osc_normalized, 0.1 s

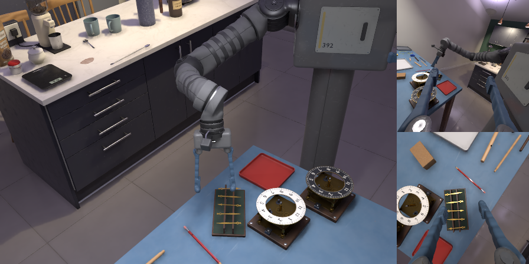R 630 -359 130, 32 8 -94, 19 -98 -2, 82. L 328 123 357, 9 -99 -7, -99 -9 10, 124. Camera 1375 -214 896, -77 -19 -60, -20 98 -5

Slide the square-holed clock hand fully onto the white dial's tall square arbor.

[0.023, 0.053, -0.085, -0.004, 0.024, -0.016, -0.32, 0.000, 0.000, 0.000, 0.000, 0.000, 0.000, -1.00]
